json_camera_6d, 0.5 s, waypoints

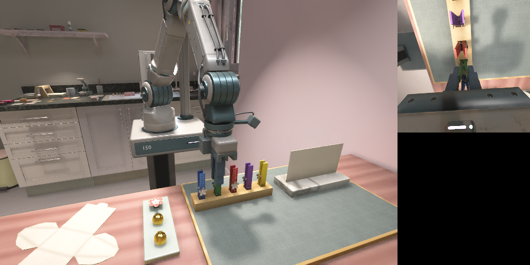R 48 115 493, 1 94 34, 28 32 -90, 17. Base. Camera 363, -1 -94 -33
{"arm": {"position": [0.048, 0.115, 0.493], "rotation": [0.959, -0.104, 0.264, 0.283, 0.321, -0.904], "gripper": 0.017}, "base": [0.000, 0.000, 0.000]}

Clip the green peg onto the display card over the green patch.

{"arm": {"position": [0.048, 0.082, 0.481], "rotation": [0.957, -0.104, 0.271, 0.290, 0.322, -0.901], "gripper": 0.016}, "base": [0.001, 0.000, 0.000]}
